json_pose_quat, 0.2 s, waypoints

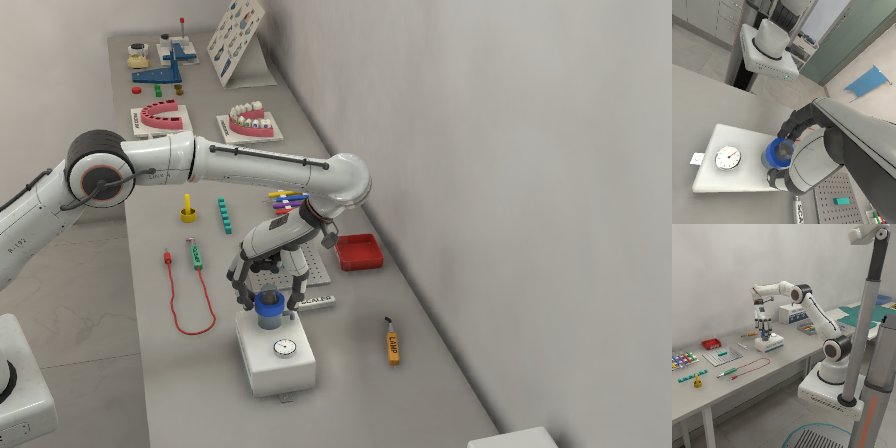R 599 -130 125, 0 -1 -100, -78 62 0, 61, tips 22 25 177, 34 108 178, 9 107 178, -14 57 93, -30 56 85. Base. Camera 40 -1182 1028, 47 71 -52, 84 -54 3
{"arm": {"position": [0.599, -0.130, 0.125], "rotation": [0.002, 0.434, -0.901, 0.002], "gripper": 0.061, "thumb": [0.022, 0.025, 0.177], "index": [0.034, 0.108, 0.178], "middle": [0.009, 0.107, 0.178], "ring": [-0.014, 0.057, 0.093], "little": [-0.030, 0.056, 0.085]}, "base": [0.000, 0.000, 0.000]}

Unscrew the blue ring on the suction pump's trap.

{"arm": {"rotation": [0.001, 0.435, -0.900, 0.001], "gripper": 0.053, "thumb": [0.022, 0.030, 0.177], "index": [0.034, 0.103, 0.178], "middle": [0.009, 0.103, 0.178], "little": [-0.030, 0.056, 0.084]}}
